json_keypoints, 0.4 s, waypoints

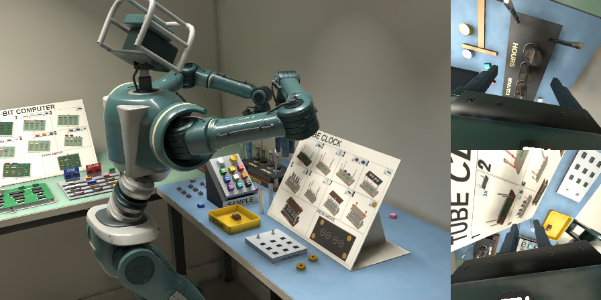R 382 -204 1013, 0 0 -100, -84 -55 0, 32. L 511 149 902, 0 1 -100, 100 0 0, 110. Base. Camera -531 -1579 1512, 44 85 -28, 88 -47 -5
{"right": {"points": [382.6, -204.3, 1132.8, 403.7, -190.1, 1012.7, 360.3, -218.3, 1012.9]}, "left": {"points": [511.3, 147.9, 1022.0, 576.4, 148.6, 902.1, 446.4, 148.6, 901.9]}, "base": [0.0, 0.0, 0.000]}

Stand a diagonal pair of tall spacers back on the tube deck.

{"right": {"points": [382.2, -140.8, 1122.2, 407.4, -139.2, 1002.1, 355.8, -142.2, 1002.3]}, "left": {"points": [521.5, 200.4, 1098.2, 570.8, 200.7, 978.3, 472.8, 200.8, 978.1]}, "base": [-0.2, -0.4, -0.001]}
